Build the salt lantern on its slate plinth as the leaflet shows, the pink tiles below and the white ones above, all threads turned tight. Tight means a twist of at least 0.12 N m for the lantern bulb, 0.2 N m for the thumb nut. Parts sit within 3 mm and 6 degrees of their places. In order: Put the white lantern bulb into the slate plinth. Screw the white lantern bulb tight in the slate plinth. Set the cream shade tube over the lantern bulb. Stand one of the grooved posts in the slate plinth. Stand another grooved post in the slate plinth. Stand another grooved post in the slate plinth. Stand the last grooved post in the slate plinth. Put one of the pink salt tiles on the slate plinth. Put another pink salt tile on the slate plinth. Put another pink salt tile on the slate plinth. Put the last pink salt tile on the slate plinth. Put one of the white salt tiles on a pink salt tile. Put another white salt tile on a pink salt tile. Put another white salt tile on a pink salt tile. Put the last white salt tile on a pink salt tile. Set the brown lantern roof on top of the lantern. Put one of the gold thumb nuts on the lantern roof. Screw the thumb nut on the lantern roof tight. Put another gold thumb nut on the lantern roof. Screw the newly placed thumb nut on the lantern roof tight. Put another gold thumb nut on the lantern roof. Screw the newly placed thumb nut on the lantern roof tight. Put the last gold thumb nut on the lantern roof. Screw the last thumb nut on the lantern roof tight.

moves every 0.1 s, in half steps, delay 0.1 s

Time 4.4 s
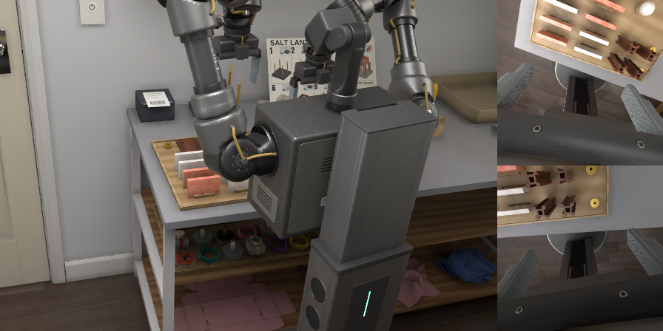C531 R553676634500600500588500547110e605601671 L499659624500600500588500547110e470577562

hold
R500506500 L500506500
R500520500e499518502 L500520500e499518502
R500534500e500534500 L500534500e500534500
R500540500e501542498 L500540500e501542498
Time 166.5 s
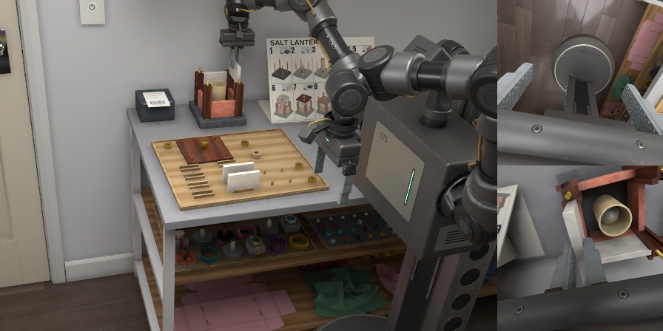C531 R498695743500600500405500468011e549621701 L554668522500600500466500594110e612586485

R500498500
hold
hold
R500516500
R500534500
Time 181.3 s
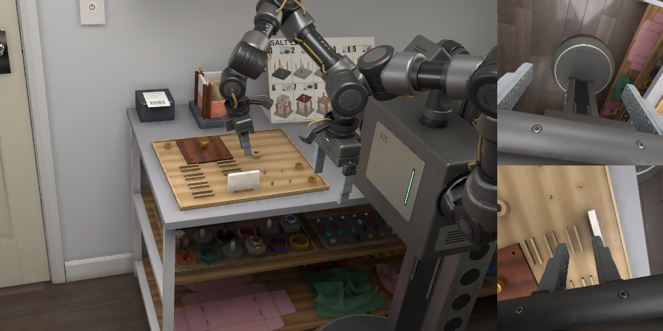C531 R512711625523597509531501405030e524617670 L554668521500600500466500594110e612586485

R506524489498496499500
hold
hold
hold
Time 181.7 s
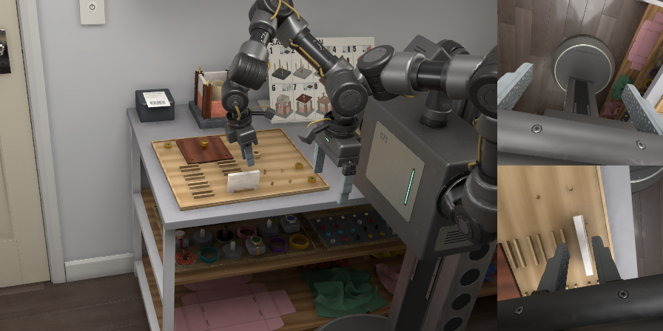C531 R513716621524596510536501407030e521620666 L554668522500600500466500594110e612586485

hold
R500516500
R500532500
R500548500
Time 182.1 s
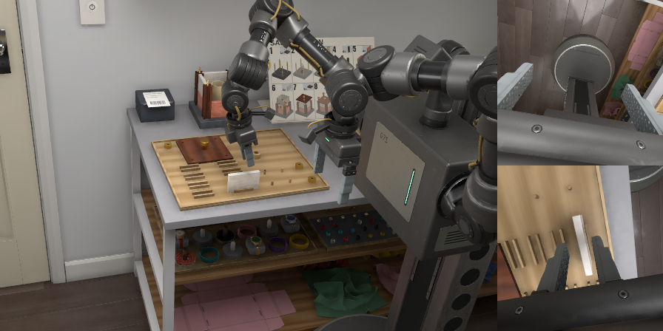C531 R514717621524597510536500407030e520621666 L554668521500600500466500594110e612586485

R498556499
R500548500
R500532500
R502514501
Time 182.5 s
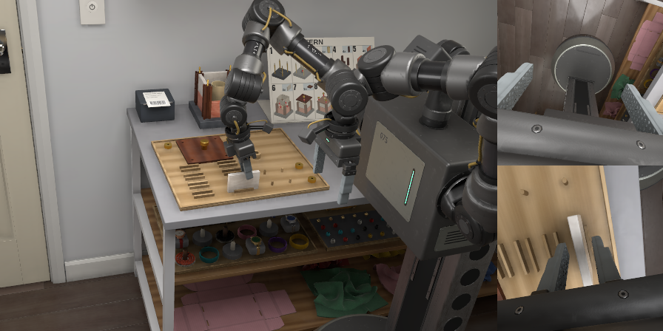C531 R513728621524596510536500407030e516626664 L554668521500600500466500594110e612586485

R500504500
hold
R500500500500500500470
hold
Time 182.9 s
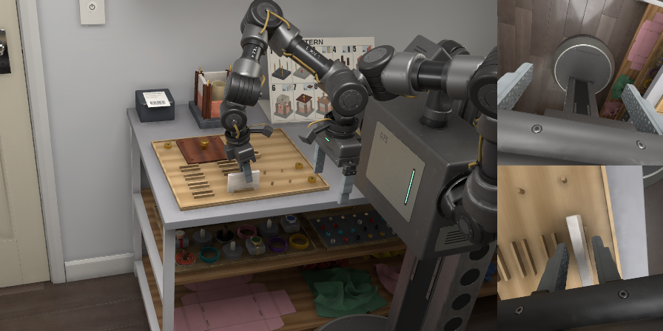C531 R513730621524597510536500407030e515628664 L554668521500600500466500594110e612586485

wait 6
R501498498
hold
hold
hold
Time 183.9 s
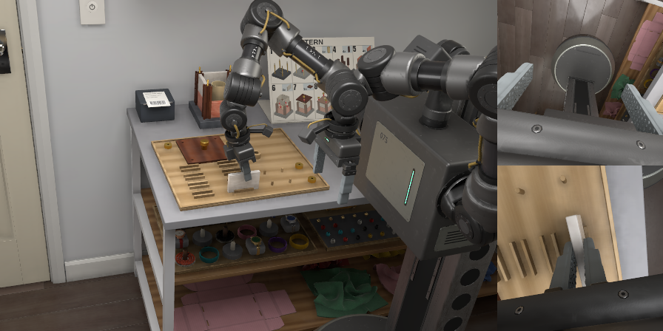C531 R513730621524597510536500407011e515628664 L554668522500600500466500594110e612586485

R502476501
R500450503
R497426518e535464530
R493416538
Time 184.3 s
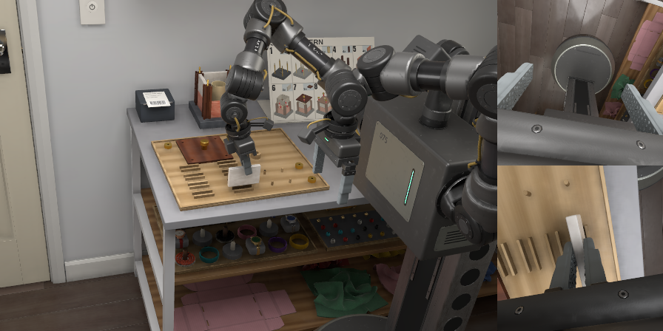C531 R513723622524597510536500407011e517624665 L554668521500600500466500594110e612586485

R485428572500502500500
R478446600
R475458614e555482563
R473460620e560468544
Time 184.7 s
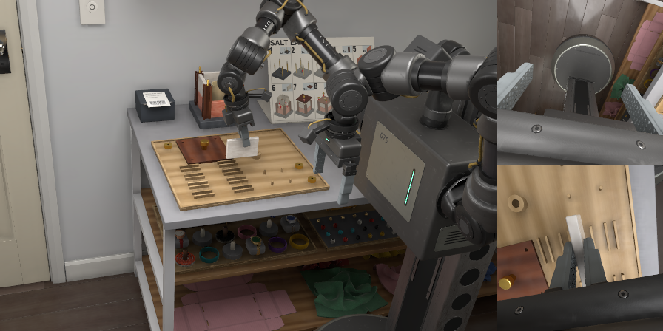C531 R510709638524597508535499406011e528618677 L554668522500600500466500594110e612586485

R474462622e558464527
R475460620503502500500e551460512
R474462622e542468505
R473462623e531470493
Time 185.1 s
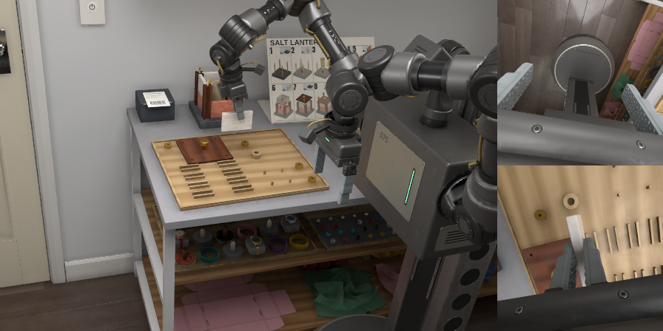C531 R505700664525597508534499406011e540612684 L554668521500600500466500594110e612586484

R473462623e519474482
R473460623502500501500e506482479
R473460623502502501500e489494479
R472460625
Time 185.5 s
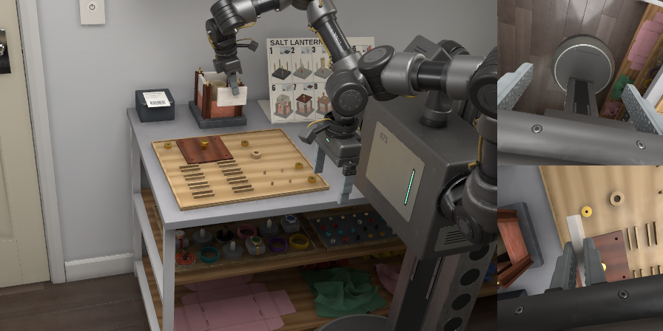C531 R499693690525597507533498406011e545607683 L554668521500600500466500594110e612586485

R473462626
R474462622503500500500
R476468606
R481476584504500501500
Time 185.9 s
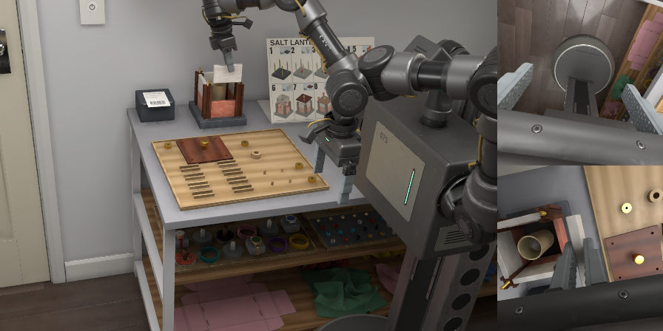C531 R494685715525597506532498405011e536610677 L554668522500600500466500594110e612586485

R487496556
R495512529
R499512512
hold
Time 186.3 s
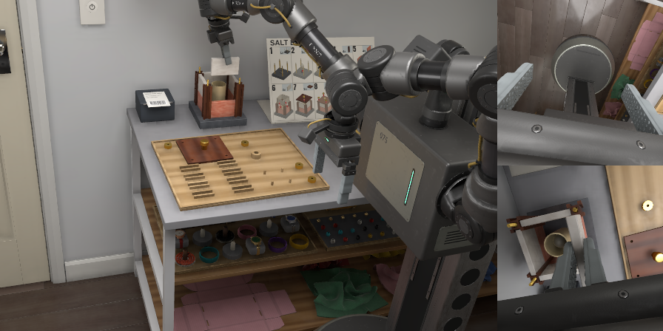C531 R492685726525597508532499405011e528617676 L554668522500600500466500594110e612586485

hold
hold
R503514500499500504500
R504528501498500509500
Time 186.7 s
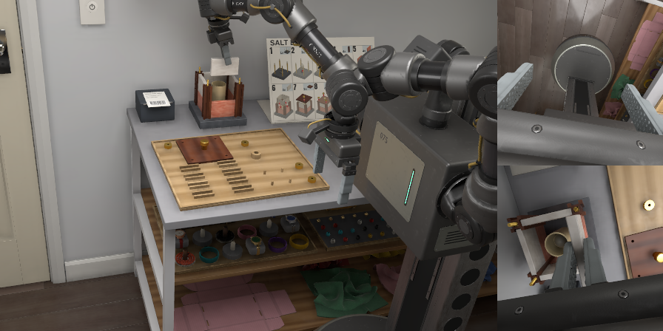C531 R492685726524597508532500405011e528618676 L554668521500600500466500594110e612586485

R504532501495500509500
R502528501497500508500
R498520499
R500514497
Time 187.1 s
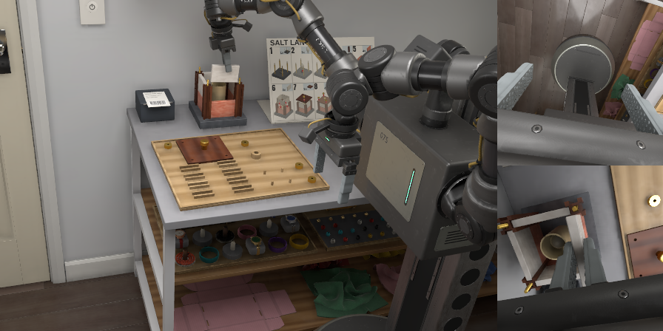C531 R493692726518598506532500405011e534617684 L554668522500600500466500594110e612586485

R501508498
R504508501
R502506501502500494500
R496504499504500488500
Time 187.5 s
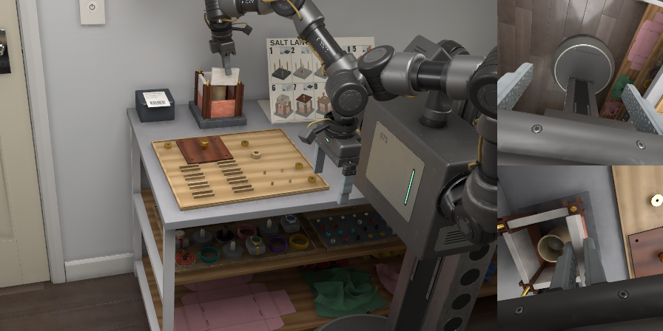C531 R493695726519598506532500405011e536618686 L554668522500600500466500594110e612586485

R495502496504500488500
hold
hold
hold
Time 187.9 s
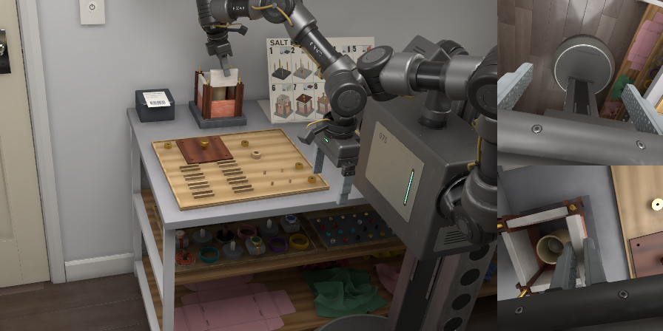C531 R492695726525596508532500405011e529620681 L554668521500600500466500594110e612586485

hold
R498500499
R497500498
R498500499
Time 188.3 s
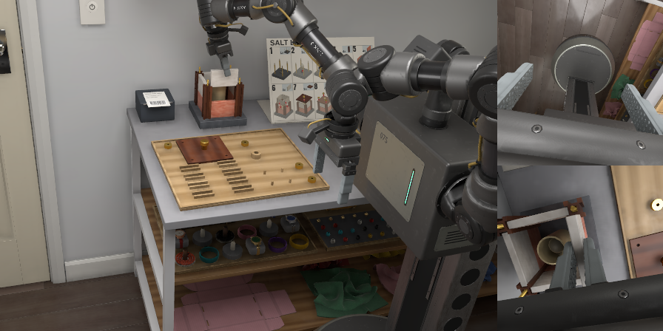C531 R492695726525596508532500405011e530620681 L554668522500600500466500594110e612586485

hold
hold
hold
R500516500
R501534498
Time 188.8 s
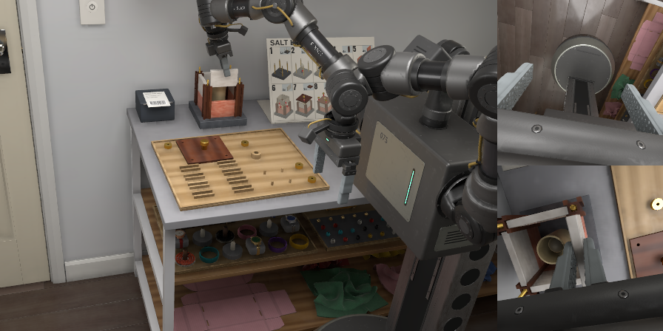C531 R492695726525597508532500405011e529620681 L554668522500600500466500594110e612586485

R501550498
R498556499
R498546499e504524528
R500528500
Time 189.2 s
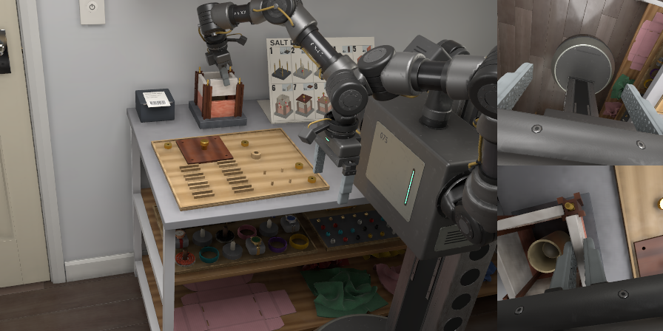C531 R492705726525596508532500405011e530624686 L554668522500600500466500594110e612586485

R500512500
R501506498502500501510
R500502497502500501509
hold
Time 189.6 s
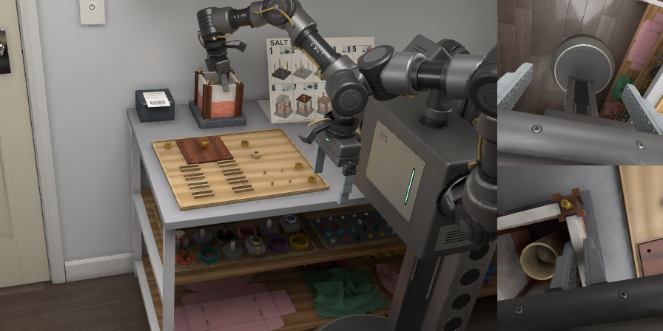C531 R492709726524597509532500405011e530626689 L554668522500600500466500594110e611586484

hold
hold
hold
hold
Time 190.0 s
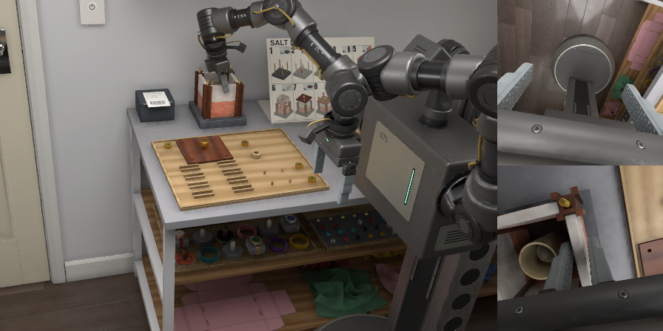C531 R492710726524597509532501405020e531626689 L554668522500600500466500594110e611586484

hold
hold
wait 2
R503498502
hold
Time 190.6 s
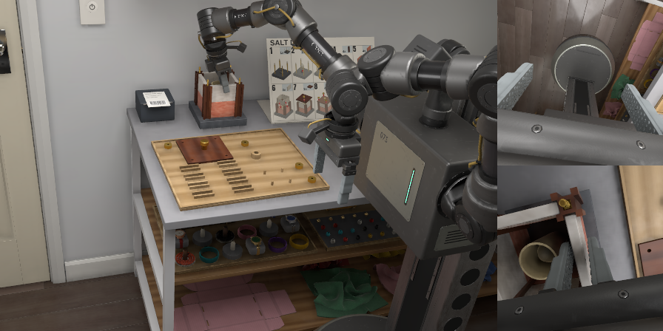C531 R492710726524597509532501405020e531626689 L554668522500600500466500594110e611586484

hold
hold
R501476498
R500452497
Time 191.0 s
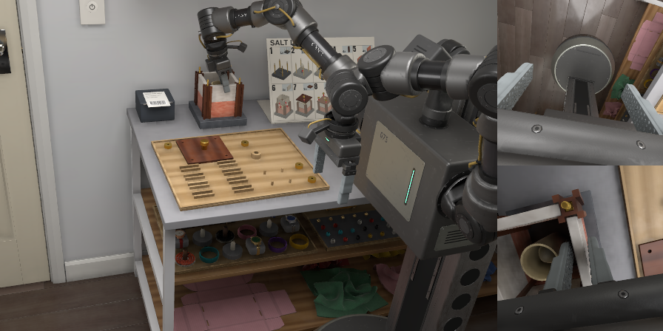C531 R492709726524597509532500405020e531626689 L554668522500600500466500594110e611586484

R497426490
R496414479499500502500
R492432461496500505500
R488468443497500508500
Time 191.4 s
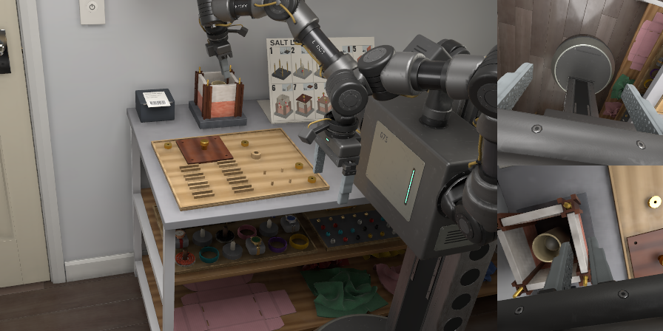C531 R491693723523597508532501405020e531619682 L554668521500600500466500594110e611586485

R483510421495500509500
R476540403496500512530
R474556396495500514500
R474562394493500515500
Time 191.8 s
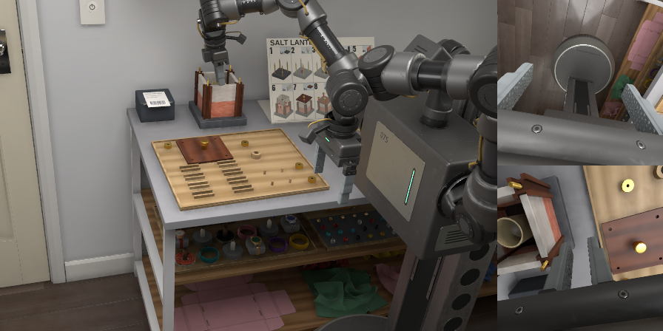C531 R487697705515599506532500405020e537615684 L554668522500600500466500594110e611586484

R474566394493500515500
R475566395493500515500
R476564403495500514500
R481558417494500511500
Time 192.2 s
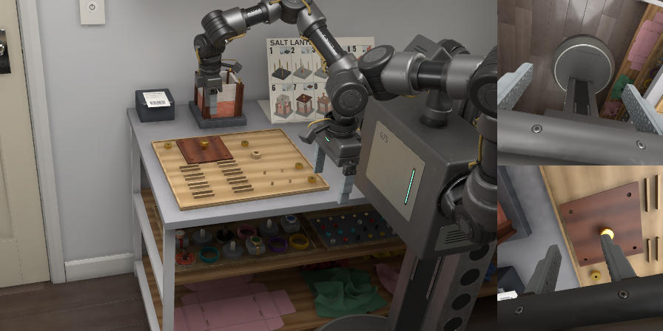C531 R481711683505600502533500405050e538620691 L554668522500600500466500594110e611586484

R487550445497500508500
R494542472496500505500
R499526492
hold
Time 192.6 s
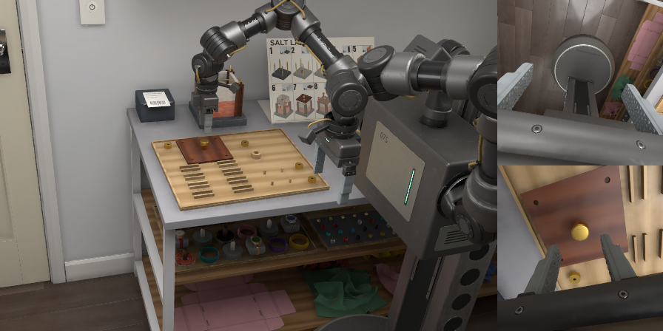C531 R479721672500600500533500405050e533625691 L554668521500600500466500594110e611586484

hold
hold
R500516500
R500536500
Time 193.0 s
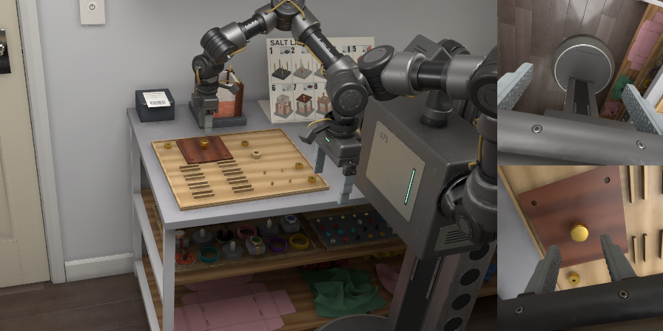C531 R479721672500600500533500405050e533626692 L554668521500600500466500594110e611586484

R500554500e484534508
R498562499
R500552500
R500534500
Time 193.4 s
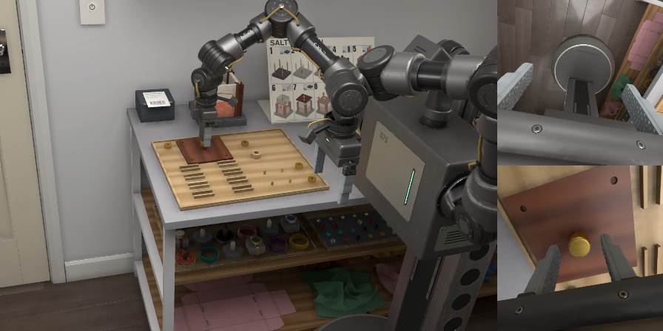C531 R479733672500600500533500405050e530632693 L554668522500600500466500594110e612586485

R500516500
R500504500
hold
R500498500500500500467
hold
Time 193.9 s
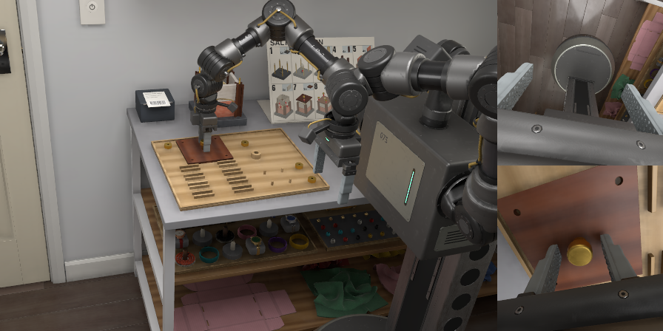C531 R479736672500600500533500405050e529634693 L554668522500600500466500594110e612586485

R500500500
hold
hold
hold
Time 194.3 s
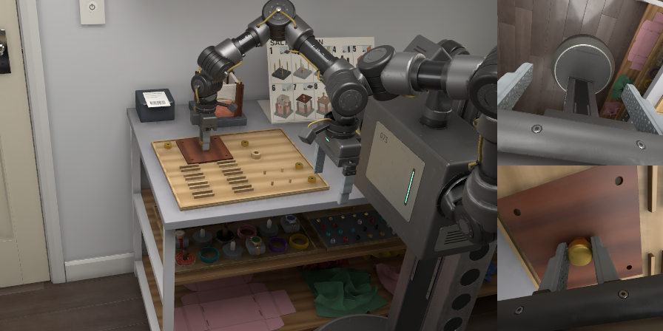C531 R478736672500600500533500405027e529634693 L554668522500600500466500594110e612586485

hold
hold
R500476500
R501446498
R501408498
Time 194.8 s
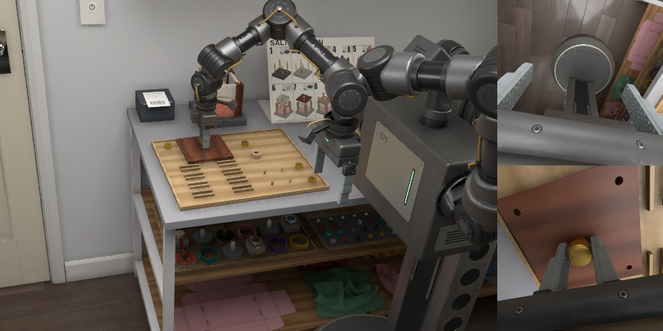C531 R478733673500600499533499405026e529633693 L554668522500600500466500594110e612586485

R502382501
R503372512
R504374528500502500500
R508390559
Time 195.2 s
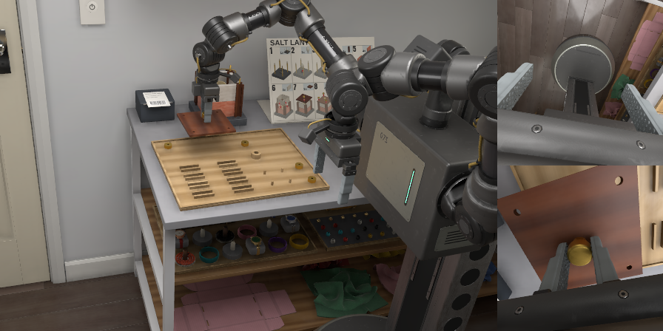C531 R479709674500600499533500405026e536621691 L554668521500600500466500594110e612586485

R513412588501502498500
R517442612501504498500e529486512
R516460626
R518474630500504500500
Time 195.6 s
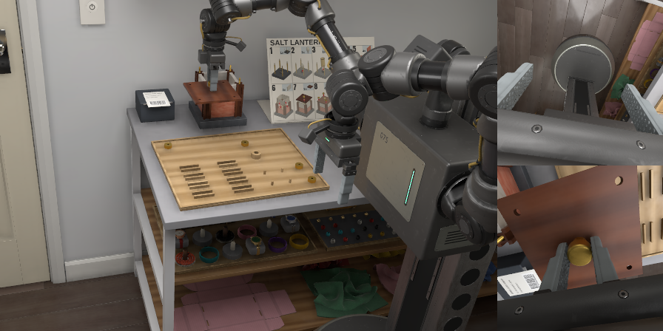C531 R482692694500600499531499405026e545614691 L554668521500600500466500594110e612586485

R518476630502504501500
R517480615503504500500
R515484595
R508502562503502500500
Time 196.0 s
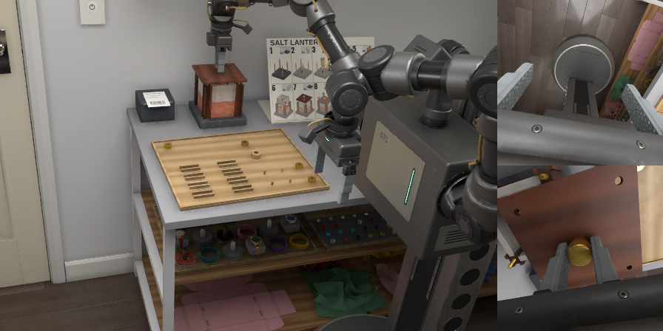C531 R486688719500600499528499404026e545615692 L554668522500600500466500594110e612586484

R503518532
R503516512
R502504504
hold
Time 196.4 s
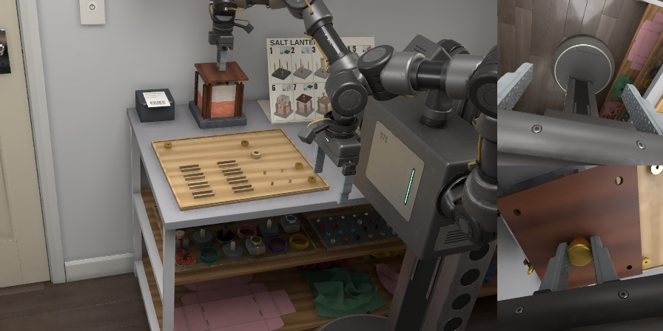C531 R487690726500600500528500404026e544617693 L554668522500600500466500594110e612586484

hold
hold
hold
R499502514
R496506532
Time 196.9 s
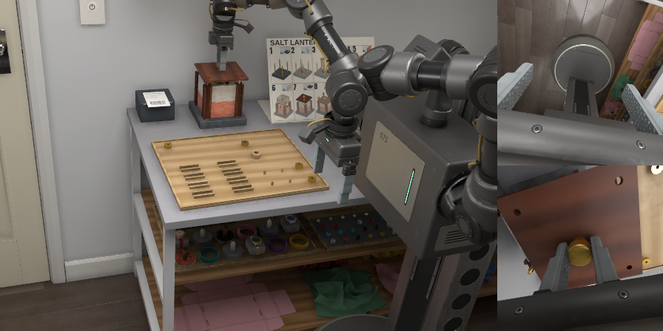C531 R487690726500600500528500404026e544617693 L554668522500600500466500594110e612586485

R492510547
R491512554
R495512542
R499510524
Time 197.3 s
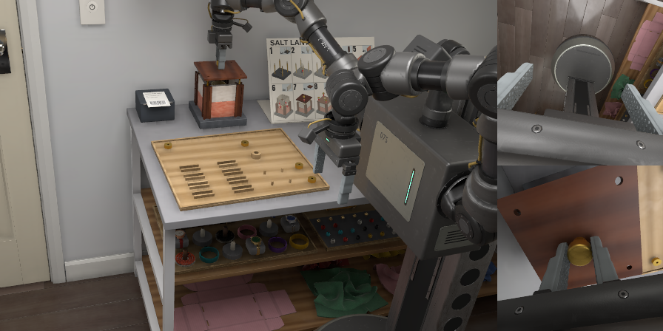C531 R485692735500600499528499404026e538622693 L554668522500600500466500594110e612586484

R500510510
R500510500
R500508497
hold
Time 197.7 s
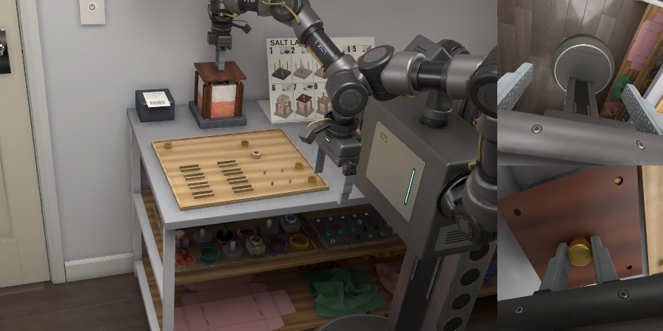C531 R485695738500600500528500404026e536625694 L554668522500600500466500594110e612586484

hold
hold
hold
hold
R500506500
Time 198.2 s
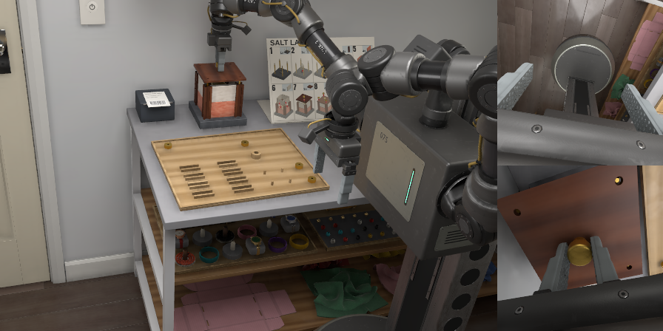C531 R485696738500600500528500404026e537625694 L554668522500600500466500594110e612586485

R500516500
R501520498
R500514500
R501508498
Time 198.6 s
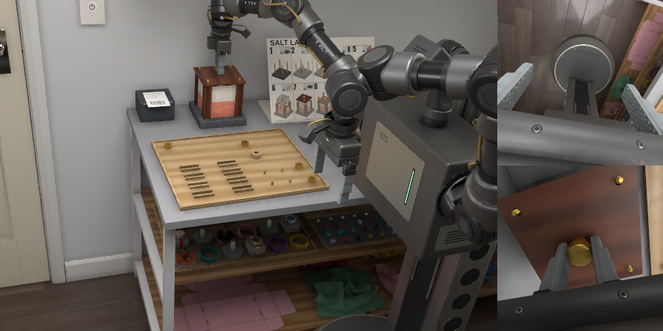C531 R485699738500600500528500404026e537626695 L554668522500600500466500594110e612586485

R501504498500500500515
R501502498
hold
hold
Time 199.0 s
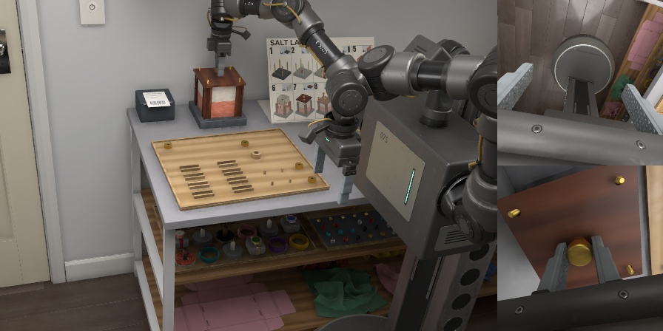C531 R485700738500600500528500404036e537627696 L554668522500600500466500594110e612586485

hold
hold
R500476500
R501452498
R507430488500494500500
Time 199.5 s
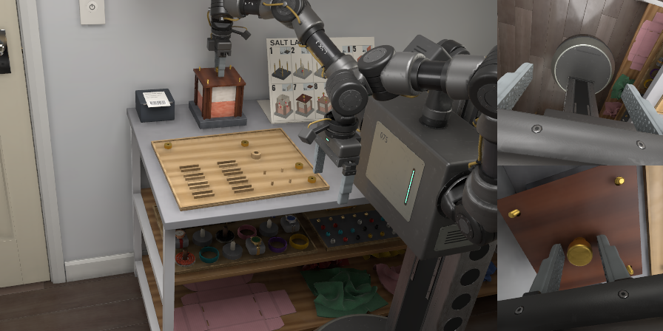C531 R485699738500600500528500404041e537626695 L554668522500600500466500594110e612586485

R514424473500488500500e508458471
R526444450500478500500
R539474427500468500500
R549502407500460500500
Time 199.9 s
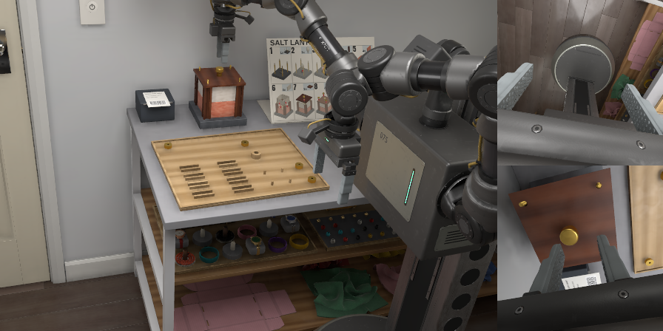C531 R488685732500600500536500407041e541617691 L554668521500600500466500594110e612586485

R555520396500456500503
R557530390498452499500
R554532390498452499500
R552542394498454499500
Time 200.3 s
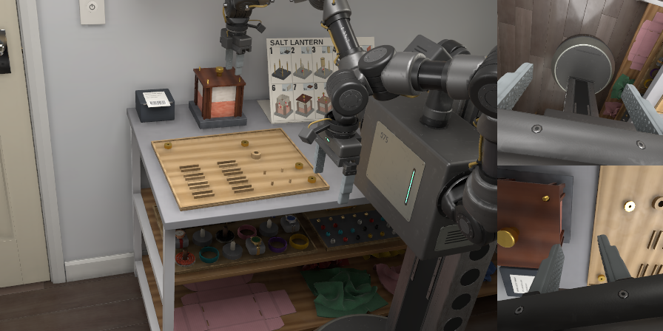C531 R499688711500600500564501423044e561610697 L554668522500600500466500594110e612586485

R551556401498458499500
R542580419498466499500
R530602442498474499500
R516612467498486499500
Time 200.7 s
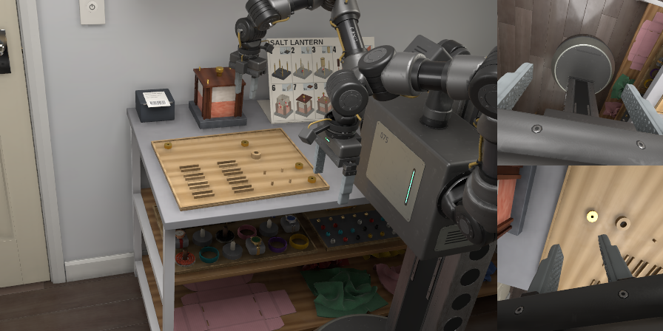C531 R509700690500600501584501446044e568613703 L554668521500600500466500594110e612586485

R507610485498494499500
R502584494
R502556497
R501526498
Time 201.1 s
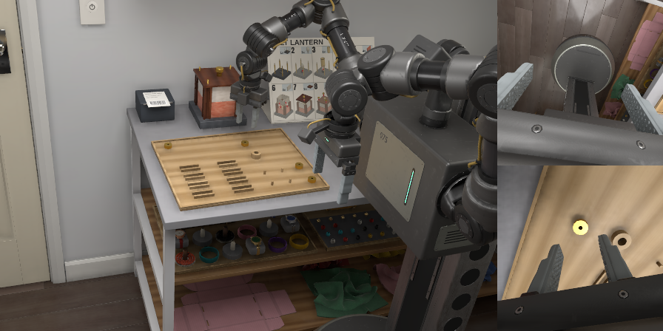C531 R511722686501600500588500452044e561625710 L554668522500600500466500594110e612586484

hold
hold
hold
R500514500
